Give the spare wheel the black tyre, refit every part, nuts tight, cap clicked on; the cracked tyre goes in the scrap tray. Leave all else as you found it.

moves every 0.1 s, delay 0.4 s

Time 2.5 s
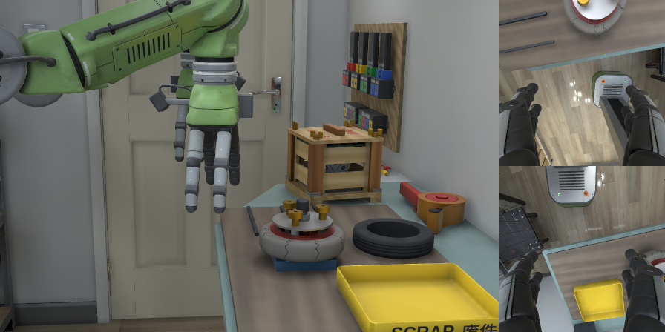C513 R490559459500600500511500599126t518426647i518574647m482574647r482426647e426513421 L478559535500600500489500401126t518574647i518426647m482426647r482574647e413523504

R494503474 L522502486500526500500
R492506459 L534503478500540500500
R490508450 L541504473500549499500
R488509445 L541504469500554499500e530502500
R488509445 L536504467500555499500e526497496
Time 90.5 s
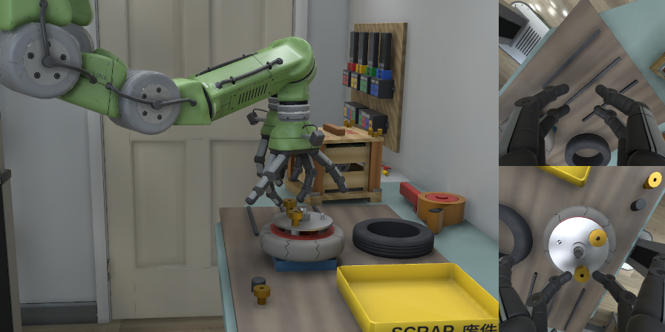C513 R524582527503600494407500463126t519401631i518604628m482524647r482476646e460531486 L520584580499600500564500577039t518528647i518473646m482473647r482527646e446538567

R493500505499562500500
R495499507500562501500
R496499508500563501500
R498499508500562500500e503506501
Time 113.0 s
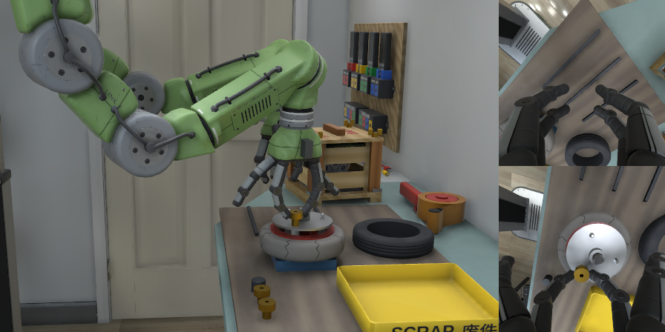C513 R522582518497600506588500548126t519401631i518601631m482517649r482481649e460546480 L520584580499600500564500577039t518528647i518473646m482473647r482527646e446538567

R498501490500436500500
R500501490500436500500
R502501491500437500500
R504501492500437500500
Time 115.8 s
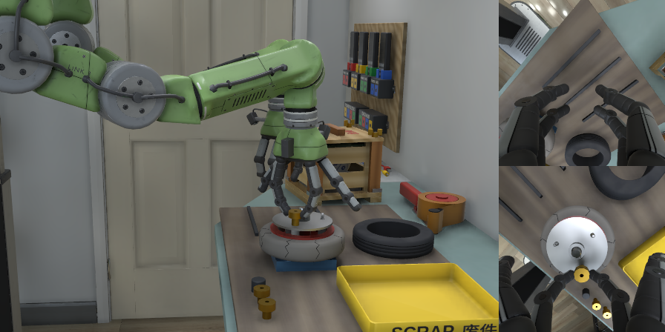C513 R527582518504600506581500441126t519401631i518601631m482518650r482481649e456528478 L520584580499600500564500577039t518528647i518473646m482473647r482527646e446538567

Rm500496498r500503498
hold
Rm500498499r500501499
hold
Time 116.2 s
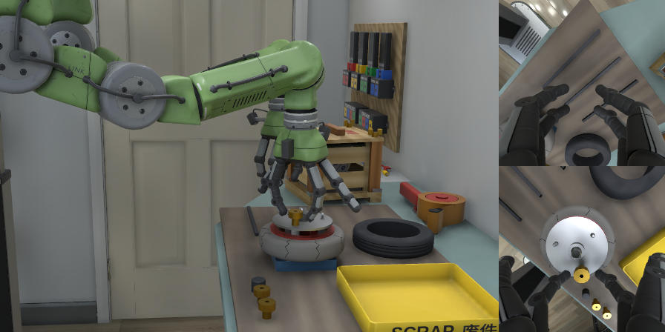C513 R527583518504600506581500441126t519401631i518601631m482527648r482474648e456528478 L520584580499600500564500577039t518528647i518473646m482473647r482527646e446538567

hold
R501497497500525500500i500505495
R503496494500550500500
R503496492500562500500
R502498491500562500500
R500499491500562500500
R498500491499562500500
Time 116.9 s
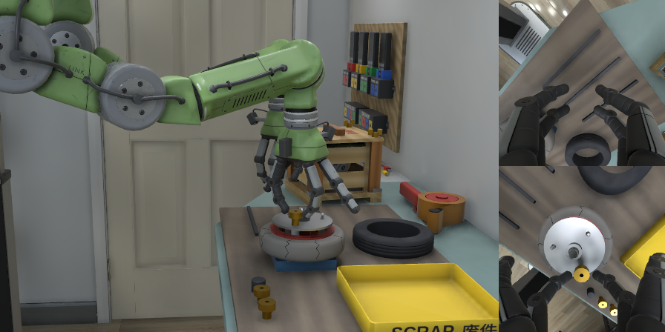C513 R527582517505600505565500424126t519401631i518602630m482525647r482476647e456528478 L520584580499600500564500577039t518528647i518473646m482473647r482527646e446538567

R496500492499563500500
R494499492500563500500
R492500493500563500500
R492500495500562500500
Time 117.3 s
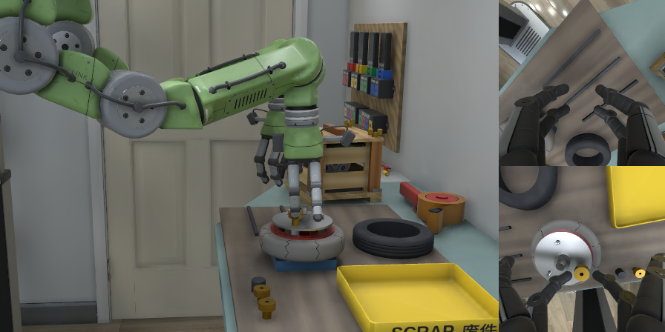C513 R528581513507600499482500402126t519401631i518603629m482525647r482476647e456531478 L520584580499600500564500577039t518528647i518473646m482473647r482527646e446538567

R491499497500562501500
R491499498500562501500
R491500501499562501500
R491500503499562500500
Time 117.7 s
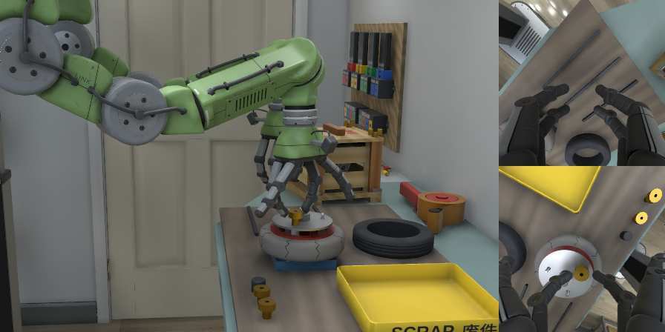C513 R526581510504600494412500453126t519401631i518603629m482525647r482476647e456534478 L520584580499600500564500577039t518528647i518473646m482473647r482527646e446538567

R491499504500562500500e502504501
R493499505500562500500e502500500
R494500506500562501500e503498500
R496500508500563501500e501500501
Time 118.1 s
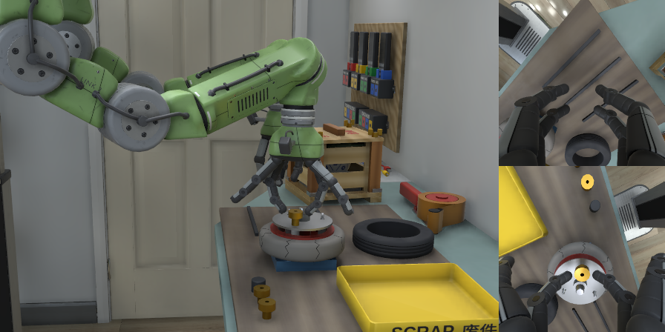C513 R522581510497600494408500539126t519401631i518603629m482525647r482476647e457536479 L520584580499600500564500577039t518528647i518473646m482473647r482527646e446538567

R498500508500563500500e501502501
R500499508500562500500
R502499508500562500500
R504499507500563500500
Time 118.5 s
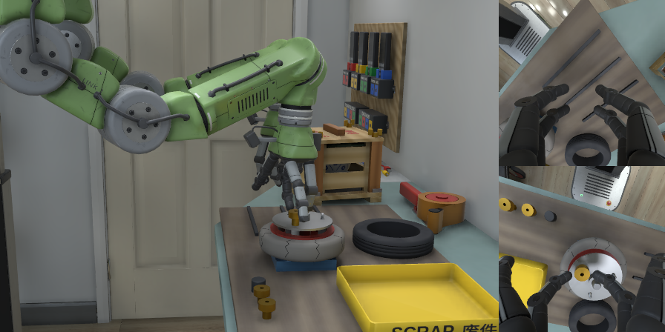C513 R520581513493600498473500596126t519401631i518603629m482525647r482476647e457537479 L520584580499600500564500577039t518528647i518473646m482473647r482527646e446537567

R505501505500563500500
R506502503500558500500
R504502502500538500500
hold
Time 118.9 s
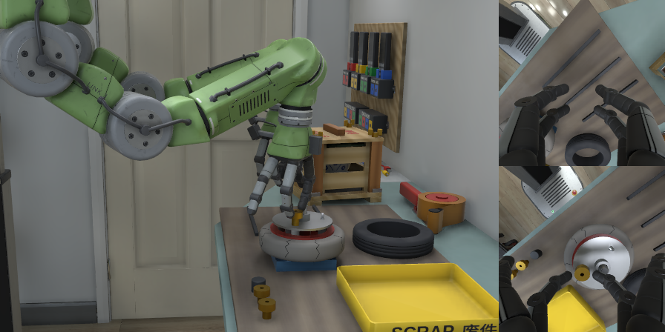C513 R520581517494600504558500581126t519401631i518603629m482525647r482476647e458539479 L520584580499600500564500577039t518528647i518473646m482473647r482527646e446538567

hold
hold
Rm500491499r500509500
hold
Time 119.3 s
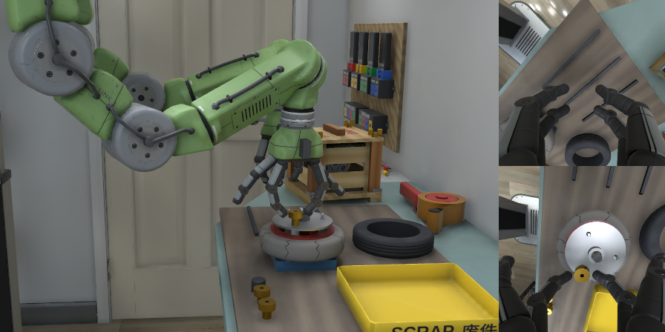C513 R523582518498600506596501527126t519401631i518603629m482525647r482476647e459544480 L520584580499600500564500577039t518528647i518473646m482473647r482527646e446538567

Rm500492500r500508500
Rm500493500r500506500
Rm500491499r500509498
Rm500489498r500513496
Rm500488497r500514495
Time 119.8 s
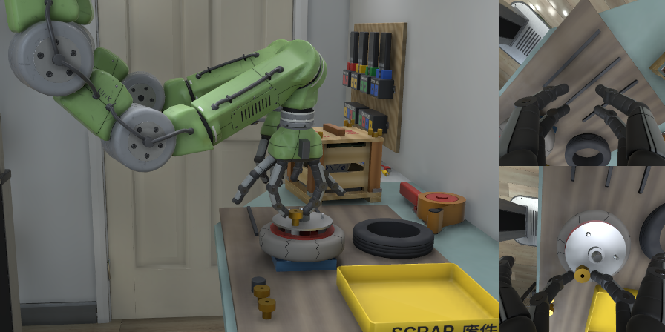C513 R523582519498600506596500527126t519401631i518603629m482520647r482481647e459544480 L520584580499600500564500577039t518528647i518473646m482473647r482527646e446538567

R499500499m500486495r500515495
Rm500485495
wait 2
R496500497500476500500
R493500495501451500500
R492500493501439500500
R493500492500437500500
R495500491500437500500
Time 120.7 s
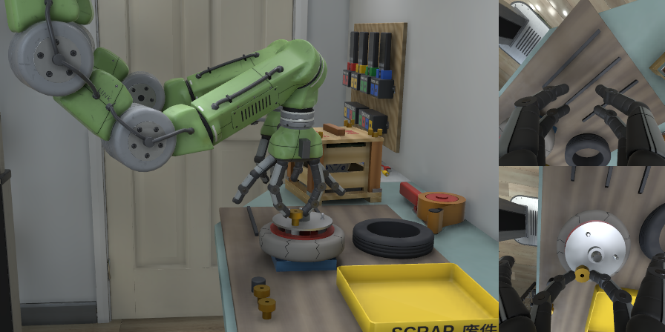C513 R523582519498600506596500527126t519401631i518603629m482518648r482482648e459544480 L520584580499600500564500577039t518528647i518473646m482473647r482527646e446538567

R497500491500437500500
R499500491500438500500
R501500491500437500500
R503500491500437500500e498486499 Le501501500
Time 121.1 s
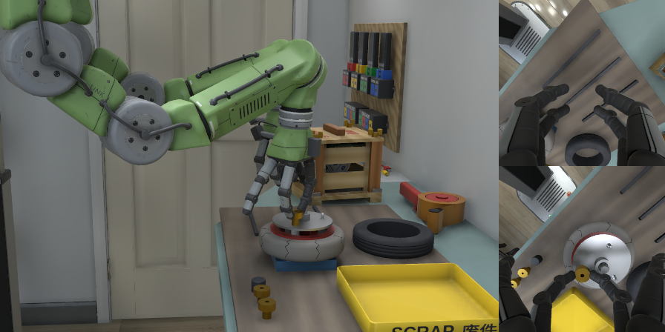C513 R520582516494600503549500587126t519401631i518603628m482518648r482482648e458541479 L520584580499600500564500577039t518528647i518473646m482473647r482527646e446538567

R504500492500437500500
R506500494500438500500
R507500496500438500500
R507500498501437499500
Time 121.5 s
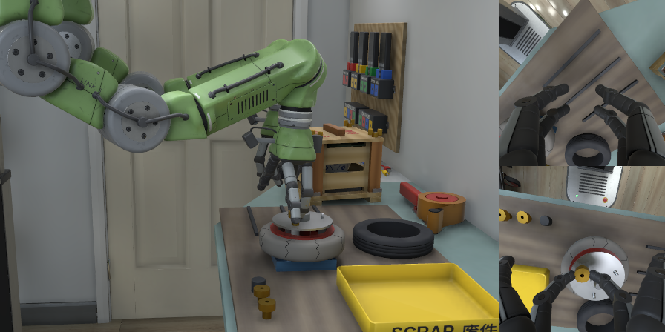C513 R520582513493600497463500593126t519401631i518603628m482518648r482482648e457536479 L520584580499600500564500577039t518528647i518473646m482473647r482527646e446538567

R507500499501437499500
R507500501500438500500
R507500503500438500500
R505500505500438499500
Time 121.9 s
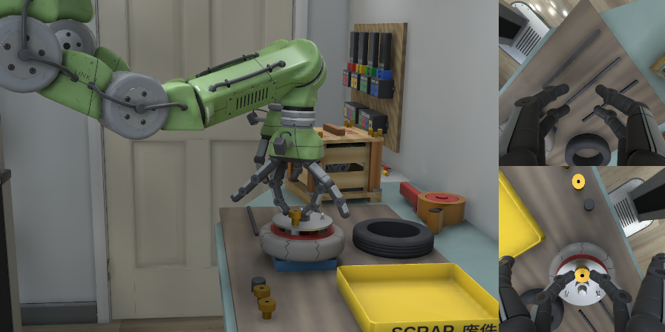C513 R523582510497600493404499529126t519401631i518604628m482518648r482482648e457531478 L520584580499600500564500577039t518528647i518473646m482473647r482527646e446538567

R504500506501438499500
R502500507500438500500
R501500508500437500500
R499500508501437499500
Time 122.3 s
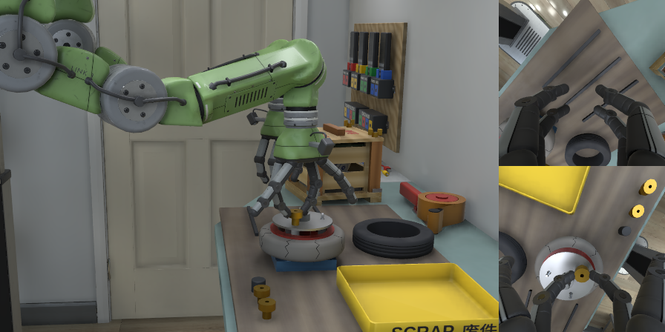C513 R526582511503600494418499443126t519401631i518604628m482518648r482482648e456529478 L520584580499600500564500577039t518528647i518473646m482473647r482527646e446538567

R497500508501437500500
R494500507501437500500
R494500506501442500500
R495500503500463500500
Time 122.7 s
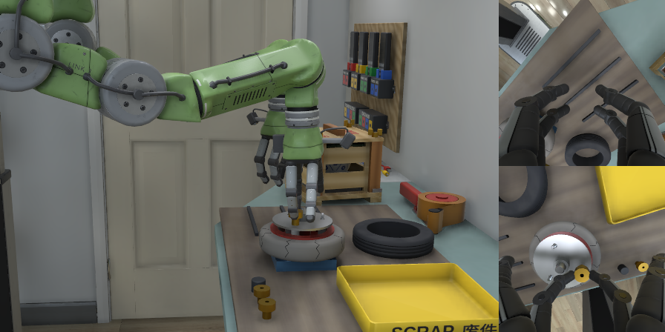C513 R528582514506600499493499400126t519401631i518604628m482518648r482482648e456526478 L520584580499600500564500577039t518528647i518473646m482473647r482527646e446538567

R497500500500485500500
Re499495499
hold
hold
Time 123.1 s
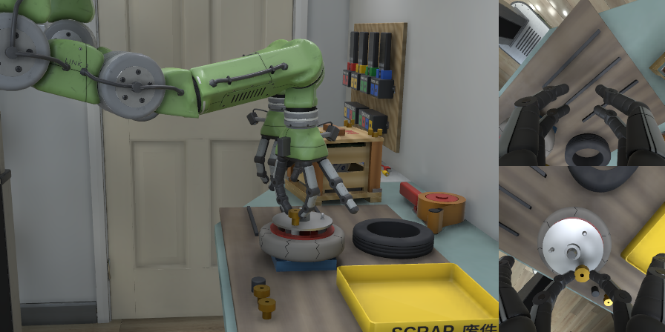C513 R527582517504600505572500431126t519401631i518604628m482518648r482482648e456524478 L520584580499600500564500577039t518528647i518473646m482473647r482527646e446538567

Ri500502498m500506500r500494500
Rm500509500r500491500
hold
Ri500501499m500506500r500494500
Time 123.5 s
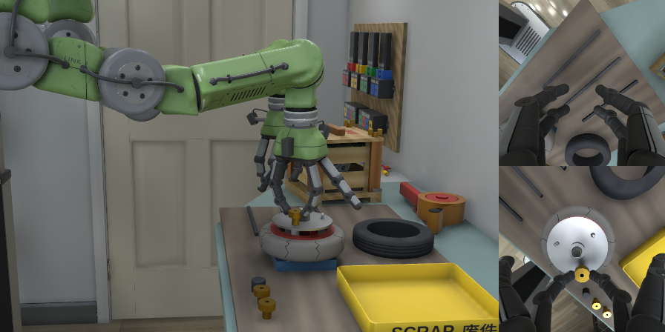C513 R526582518504600505581500441126t519401631i518604628m482518648r482482648e456522478 L520584580499600500564500577039t518528647i518473646m482473647r482527646e446538567

Rm500501499r500500499
Rm500498499
R499499500m500498499r500502499
hold
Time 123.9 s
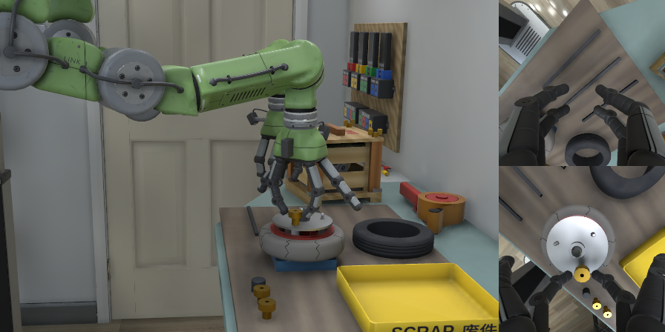C513 R526582518504600505581500441126t519401631i518604628m482525648r482475648e456523478 L520584580499600500564500577039t518528647i518473646m482473647r482527646e446538567

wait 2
R501498497500525500500
R504497494500550500500
R504497492500561500500
R502499491499562500500
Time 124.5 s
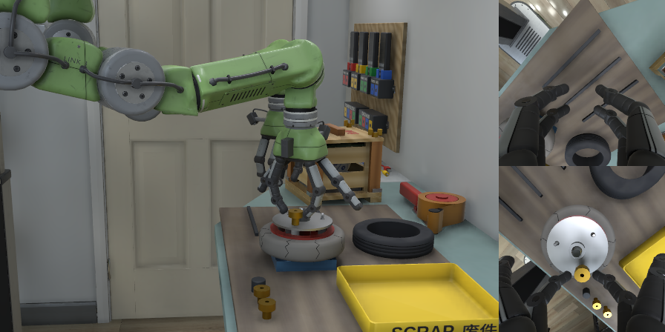C513 R526582518504600505581500441126t519401631i518604628m482525647r482475647e456523478 L520584580499600500564500577039t518528647i518473646m482473647r482527646e446538567

R500499491499563500500
R498499491499563499500
R496499491500563499500e500504500
R494500492500562500500
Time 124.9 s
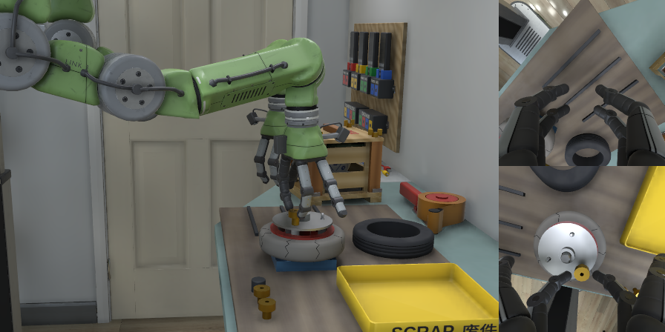C513 R528581515506600502526500404126t519401631i518604628m482525647r482475647e456525478 L520584580499600500564500577039t518528647i518473646m482473647r482527646e446538567

R493500493500562500500
R492500495500562500500
R491499497500562501500
R490499499500563501500
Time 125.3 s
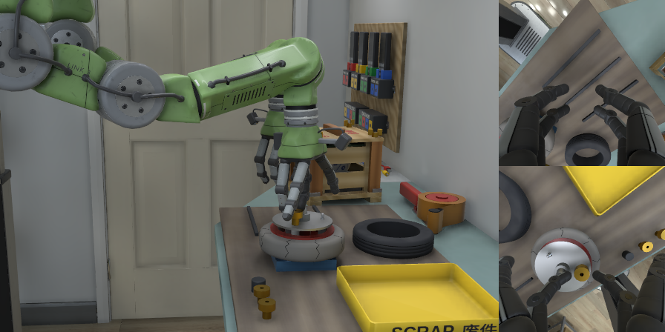C513 R527581512506600496441500419126t519401631i518604628m482525647r482475647e456527478 L520584580499600500564500577039t518528647i518473646m482473647r482527646e446538567

R490500501499563501500
R491500502499562500500
R492499504500562500500
R493499506500562500500
